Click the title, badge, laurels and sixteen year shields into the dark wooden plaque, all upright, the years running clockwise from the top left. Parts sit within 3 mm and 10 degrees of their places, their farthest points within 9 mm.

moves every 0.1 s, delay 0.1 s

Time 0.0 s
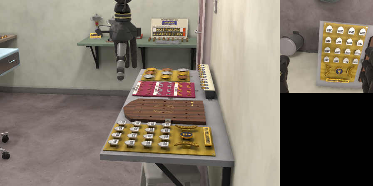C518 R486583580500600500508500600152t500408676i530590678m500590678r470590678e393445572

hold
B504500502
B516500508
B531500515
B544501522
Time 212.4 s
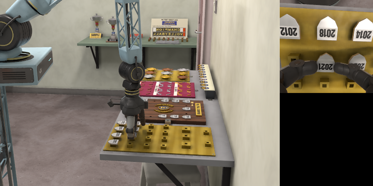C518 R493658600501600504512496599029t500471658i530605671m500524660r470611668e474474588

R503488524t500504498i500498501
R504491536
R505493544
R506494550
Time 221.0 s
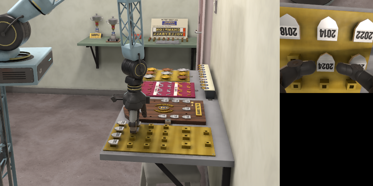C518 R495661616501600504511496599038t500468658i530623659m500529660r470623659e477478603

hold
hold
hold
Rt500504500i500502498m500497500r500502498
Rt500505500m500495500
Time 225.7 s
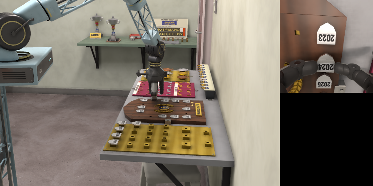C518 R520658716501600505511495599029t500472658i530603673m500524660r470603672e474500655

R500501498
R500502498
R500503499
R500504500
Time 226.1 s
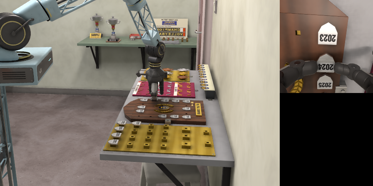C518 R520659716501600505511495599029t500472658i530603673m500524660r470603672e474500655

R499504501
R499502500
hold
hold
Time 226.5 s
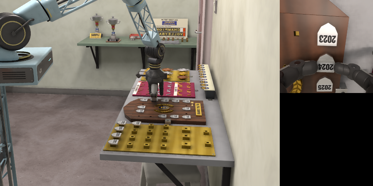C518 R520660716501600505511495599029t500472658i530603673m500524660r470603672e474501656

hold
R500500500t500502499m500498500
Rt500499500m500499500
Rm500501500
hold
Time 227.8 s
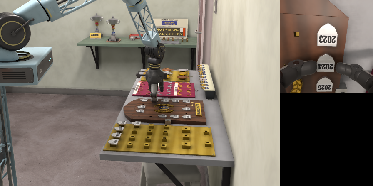C518 R520660716501600506511494599035t500470658i530623658m500528660r470623659e474501655

R500498500t500511500m500490500
R500498500t500499500m500499500r500504496
Rt500499500i500499501m500500499r500504497
R500500500t500498500i500500499m500498500r500505495
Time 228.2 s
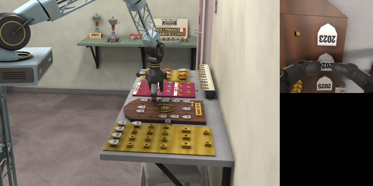C518 R520659716501600506511494599023t500475658i530625657m500522660r470620661e474500655

R500502500t500503500m500495500
R500503500t500505500i500501499r500503497
R500505500t500506500m500497500
R500508500t500500499i500503497m500499500r500500501
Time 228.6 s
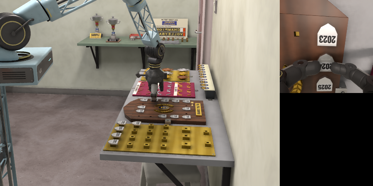C518 R520660716501600506511494599016t500478658i530622660m500517660r470625657e474501655

R500511500t500499500i500502498r500498502
R500515501t500499500i500501499r500496503
R500518500r500498502
R500520500i500502498
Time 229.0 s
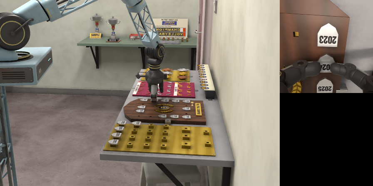C518 R520661716501600506511494599016t500478655i530620661m500517658r470619662e475502656

R500521500
hold
hold
R500517500i500505496
R500513500t500498505m500503504
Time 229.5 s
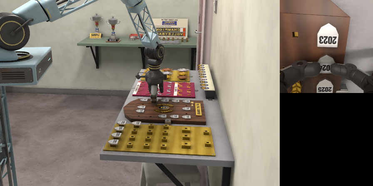C518 R520662716501600506511494599017t500477653i530619662m500517656r470622659e475502656

R500505500t500495505m500508504r500502498
R499497498t500492504i500504496m500512504
R497490490t500491504m500513503r500502498
R494484479t500491503i500503497m500511502r500503497
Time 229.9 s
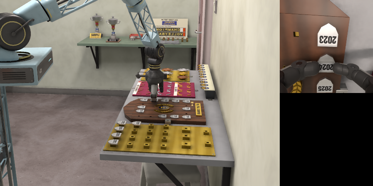C518 R519661715501600505511494599028t500474656i530622660m500525660r470622659e474501655

R490485466t500496501i500505496m500504500
R487490456m500501500
R485495449i500503497m500498500r500504496
R484496446
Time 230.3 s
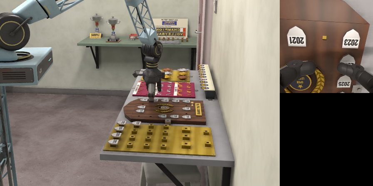C518 R515655697501600506511494599039t500468658i530625657m500531660r470622660e473489645

R483498445m500499500
R484499444
R485499444
R484500444
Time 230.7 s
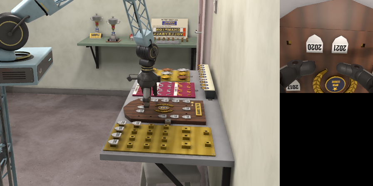C518 R508654674501600506511494599038t500468658i530625657m500529660r470622659e473481633

R483501445498500501500
R484502446
R485503448
R486505450
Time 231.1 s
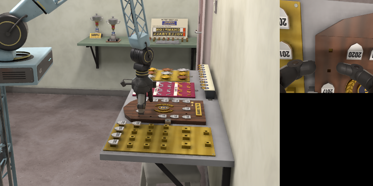C518 R502655651501600505511495599038t500468658i530625657m500529660r470622659e473477622

R488505458
R490506466
R493509474
R495511481
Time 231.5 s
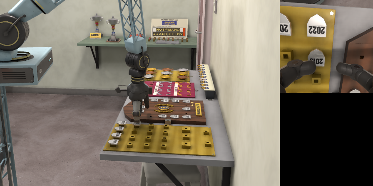C518 R498658636501600505511495599038t500468658i530625657m500529660r470622659e475477614

R497510491
R498508497
hold
hold
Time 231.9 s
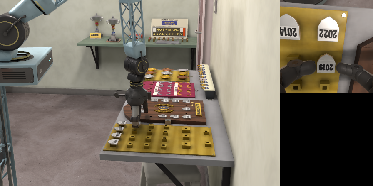C518 R497661633500600504511496599038t500468658i530625657m500529660r470622659e477479614

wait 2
Rt500502500m500498500r500503497
Rt500505500m500495500
Rm500495500
Rt500504500m500495500r500503497
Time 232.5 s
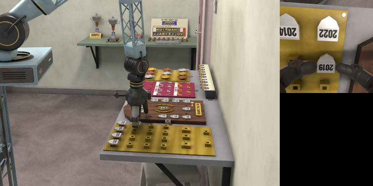C518 R497661633501600504511496599035t500469658i530625657m500528660r470622660e477479615

Rt500498500m500499500
Rt500500499i500498502m500496498r500502498
Rt500501499i500493506m500495498r500499501
Rm500496498r500496503
Rt500503499i500492506m500496499r500495504
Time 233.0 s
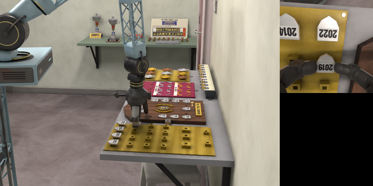C518 R497661633501600504511496599030t500471658i530623658m500524660r470620661e477479615

R500499500i500492506r500495504
Ri500492506r500494504
R500497500t500503499i500492505m500496499r500496503
R500493500t500504499i500492505
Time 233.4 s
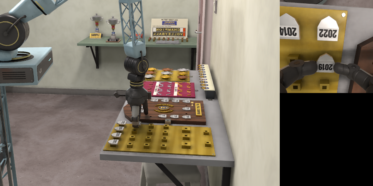C518 R497661633501600504511496599029t500471658i530612667m500524660r470613667e476479614

R500487502i500493504r500496502
R500483505i500494503m500495498r500498501
R501482515r500498501
R503485527r500496502
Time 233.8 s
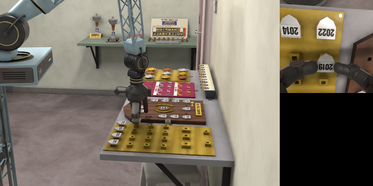C518 R497656634501600504511496599029t500472658i530604671m500524660r470609669e474475613

R504491537
R504496542501500500500
R504502541r500496502
R503507535
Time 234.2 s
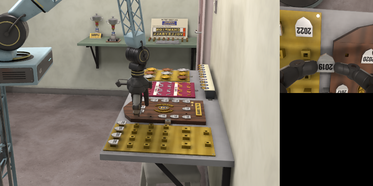C518 R498652650501600505511495599029t500472658i530602672m500524660r470605671e471474622

R503511525501500499500
R501514515
R501512506
R500509502
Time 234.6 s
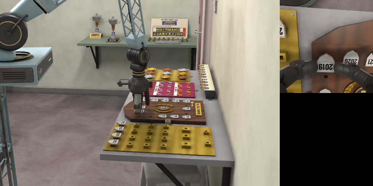C518 R499657660501600506511494599029t500472658i530602672m500524660r470603672e473479629

hold
hold
R500499499
hold
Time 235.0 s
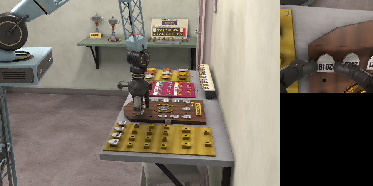C518 R499658660501600506511494599029t500472658i530602672m500524660r470602672e473480630

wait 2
R500500500500500501500
R500501500499499501500
R501503500
R500504501
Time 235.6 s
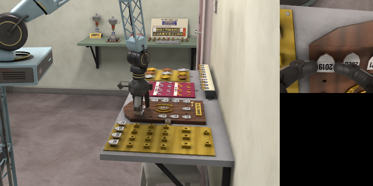C518 R499659660500600505511495599029t500472658i530602672m500524660r470602672e474480630

R500504500
R500503500
R500502500
hold
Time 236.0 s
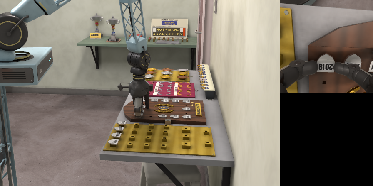C518 R499660660500600505511495599029t500472658i530602672m500524660r470602672e474481630

hold
Rt500503499m500496499
Rt500501500m500499500
Rt500499500m500501500
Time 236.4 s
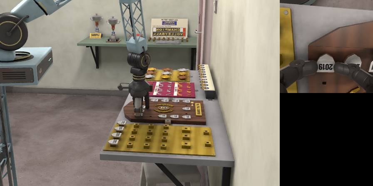C518 R499660660501600505511495599029t500472658i530602672m500524661r470603672e474481630

hold
Rt500498500m500502500
Rt500498500m500502500
Rt500498500m500502500
Rt500499500
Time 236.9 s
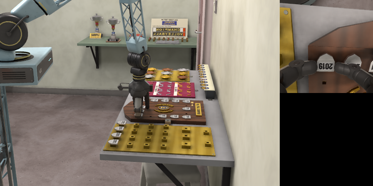C518 R499660660501600505511495599034t500470658i530602672m500526661r470603672e474481630

hold
R499499500500501500500
R499498500501501500500t500503500i500523485m500498499r500522485
R499498499t500507500m500494499
R500498499t500510500
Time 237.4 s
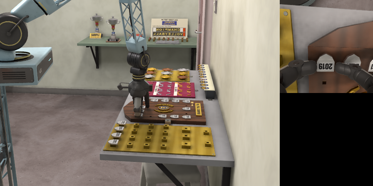C518 R499660660501600506511494599030t500472658i530618662m500525660r470618662e474481629

R500498500t500510500m500495500
Rt500503500m500495500r500502498
Rt500501500m500495500
R500501500t500501500
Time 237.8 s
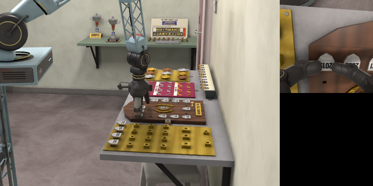C518 R499659660501600506511494599017t500479658i530624657m500519660r470624658e474480629

R500503500t500499500m500499500
R500504500t500500499i500498502m500499500r500501499
R500506500t500502499i500501500r500502498
R500509500t500501500i500499501r500502498
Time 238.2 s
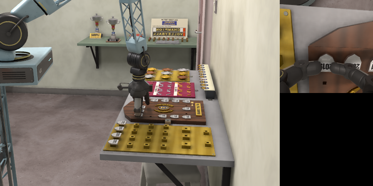C518 R499661660501600506511494599014t500479657i530624657m500517660r470622660e475482630

R500511500t500500501r500502498
R500514501i500498501r500501499
R500517501
R500518501i500501499
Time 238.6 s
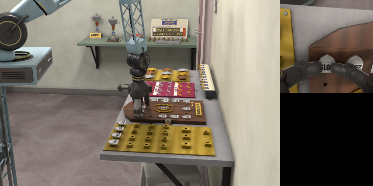C518 R499661660501600506512494599014t500480654i530620661m500517658r470620661e475482631

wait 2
R500517502
hold
Rt500499504i500504497m500499503r500503497
R500514502t500497505i500504496m500502503r500504496
R500511501t500493505i500504496m500508504r500505496
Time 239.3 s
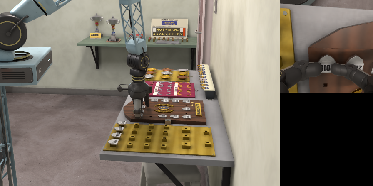C518 R499662660501600506512494599015t500480653i530621660m500518656r470619662e475483631

R500503501t500491504i500503497m500511504
R500496500t500489505m500513504
R497489492t500488505m500513504r500504496
R493484481t500490504
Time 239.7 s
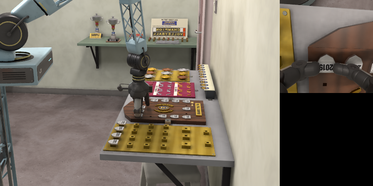C518 R499661660501600506511494599031t500472656i530624657m500527660r470622659e474480629

R490486469t500496501m500502500r500503497
R487491461500500500500t500500501m500499499r500504496
R484495454t500502499m500498499
R483496450t500502500
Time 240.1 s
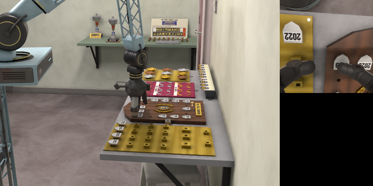C518 R494655646501600506511494599041t500467658i530624657m500531660r470621660e472474619

R482498448499500500500
R483499448m500499500
R482500449
R482500448
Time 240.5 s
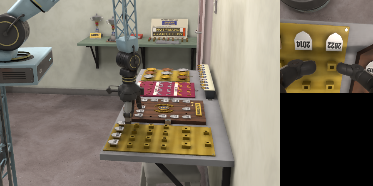C518 R488654627501600506511494599038t500469658i530624657m500530660r470621660e472472610

R482501448
R483502449499500501500
R484504452
R485505456
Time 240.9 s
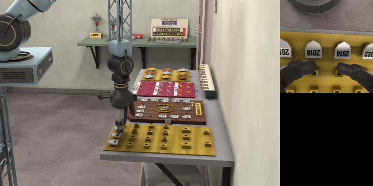C518 R481655605501600505511495599038t500468658i530624657m500529660r470621660e472471597

R487506463
R489507469499500500500
R492509477
R495510485
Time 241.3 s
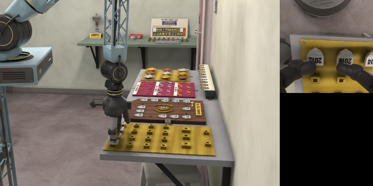C518 R476657589501600505511495599038t500468658i530624657m500529660r470621660e473473586

R498509492
R499507497
R500504500
hold
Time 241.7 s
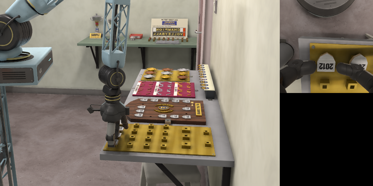C518 R475661584501600504511496599038t500468658i530624657m500529660r470621660e476477585

hold
hold
Rt500503500m500497500r500503497
Rt500505500m500495500
hold
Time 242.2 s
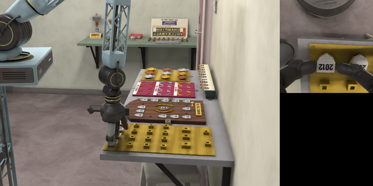C518 R475661584501600504511496599034t500470658i530624657m500527660r470621660e476477586

Rt500504500m500495500
Rt500499500m500499500
Rt500500498i500496503m500496498r500502498
Rt500501498i500493506r500498502
Rt500503498i500492506m500495498r500496503
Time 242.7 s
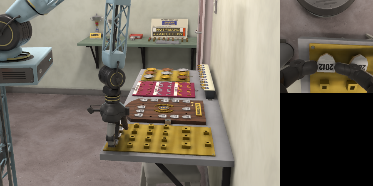C518 R475661584501600504511496599030t500471658i530621660m500525659r470619662e476477586

Rt500503499i500492506r500495504
R500499500i500492506r500496503
R500497500i500492505r500495504
R500495500i500492505
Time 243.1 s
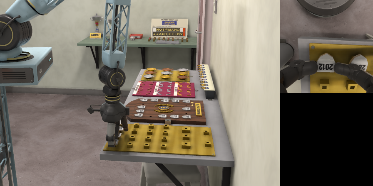C518 R475661584501600504511496599030t500472658i530612667m500524659r470614666e475476585

R501492501i500492505
R503488504
R507486510t500503499i500495503m500496499
R514488517
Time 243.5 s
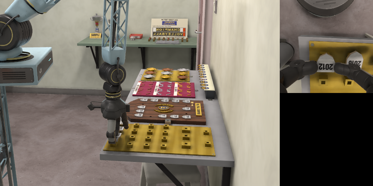C518 R475657585501600504511496599029t500472658i530604671m500524660r470611668e473473584

R521492526
R526495532
R529495536
R532496540
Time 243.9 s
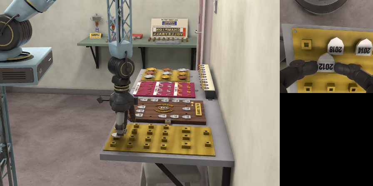C518 R484654597501600504511496599029t500472658i530602672m500524660r470611668e471470588

R534496542
R534497543
R534498543
R534498543
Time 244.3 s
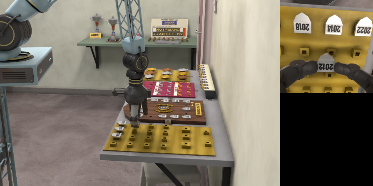C518 R498652615500600504511496599029t500472658i530602672m500524660r470611668e472471594

R535499543
R535499543501500499500
R534499543
R534499543
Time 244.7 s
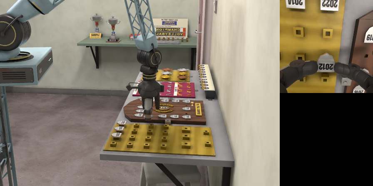C518 R514652636500600504512496599029t500472658i530602672m500524660r470611668e477477603

R535499543
R534500543
R534501543
R534501543
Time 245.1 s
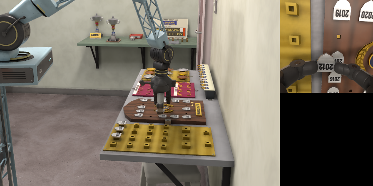C518 R528652654500600504511496599029t500472658i530602672m500524660r470611668e481485611

R535501543
R535501542
R534502543
R534502543
